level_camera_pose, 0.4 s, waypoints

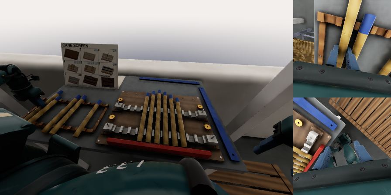R 335 288 78, -1 100 0, 69 1 -72, 61. L -598 408 383, 0 100 -1, 99 0 -13, 21. Base. Head 22 42. Camera 425, 0 67 74, 100 0 0
R584572270499600500569501428061 L350602346500600499599500487021 B500500500 E500500

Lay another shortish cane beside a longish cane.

L350600346500600499599500487000
